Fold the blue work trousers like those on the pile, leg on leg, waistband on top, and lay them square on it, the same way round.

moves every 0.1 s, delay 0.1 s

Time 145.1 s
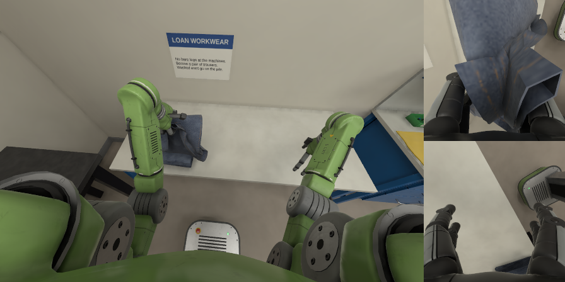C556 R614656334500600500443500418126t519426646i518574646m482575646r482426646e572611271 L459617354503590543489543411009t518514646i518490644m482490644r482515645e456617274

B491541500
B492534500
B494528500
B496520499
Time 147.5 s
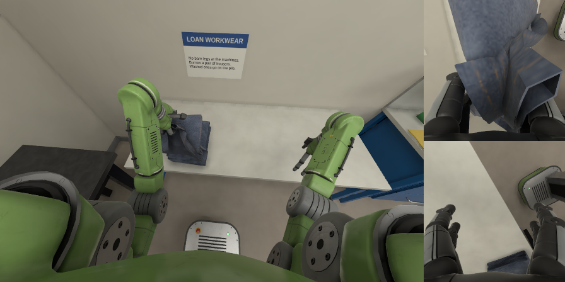C556 R613656334500600500443500418126t519426646i518574646m482575646r482426646e571611271 L459617354503590543489543411009t518514646i518490644m482490644r482515645e455617274

hold
hold
hold
hold
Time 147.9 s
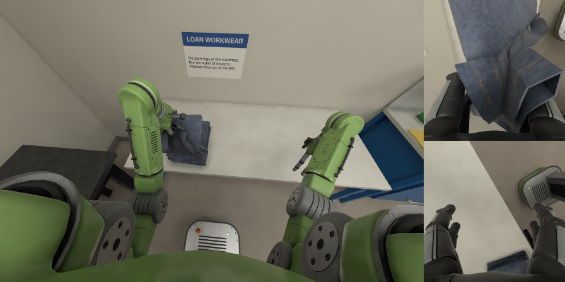C556 R613656334500600500443500418126t519426646i518574646m482575646r482426646e571611271 L459617354503590543489543411009t518514646i518490644m482490644r482515645e455617274

hold
hold
hold
hold
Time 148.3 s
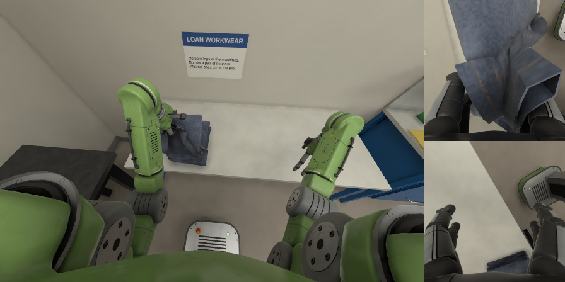C556 R613656334500600500443500418126t519426646i518574646m482575646r482426646e571611271 L459617354503590543489543411009t518514646i518490644m482490644r482515645e455617274

hold
hold
hold
hold
